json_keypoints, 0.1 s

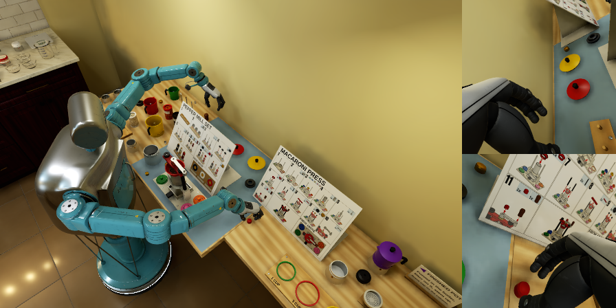R 715 -116 41, 0 0 -100, 98 18 0, 36, tips 15 21 125, 24 72 126, 7 73 125. L 541 469 200, -1 0 -100, -94 34 1, 43, tips 15 -18 124, 24 -76 126, 6 -76 125. Base. Camera 634 -768 1199, 0 67 -75, 100 0 0
{"right": {"points": [715.7, -115.9, 160.7, 687.7, -121.3, 40.9, 742.6, -111.4, 40.6], "thumb": [15.0, 21.5, 124.5], "index": [23.9, 71.7, 125.7], "middle": [6.8, 72.8, 125.3]}, "left": {"points": [541.2, 468.5, 320.2, 510.7, 479.3, 200.4, 570.4, 457.7, 200.0], "thumb": [14.9, -17.7, 124.5], "index": [24.3, -76.1, 125.9], "middle": [6.0, -76.4, 125.4]}, "base": [0.0, 0.0, 0.000]}

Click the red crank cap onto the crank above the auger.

{"right": {"points": [715.4, -115.6, 142.2, 693.0, -120.2, 22.3, 736.8, -112.3, 22.1], "thumb": [15.0, 27.7, 124.5], "index": [23.9, 65.4, 125.7], "middle": [6.8, 67.6, 125.3]}, "left": {"points": [541.3, 468.6, 320.1, 510.7, 479.4, 200.3, 570.7, 457.8, 200.0], "thumb": [15.1, -17.2, 124.5], "middle": [6.0, -76.8, 125.6]}}
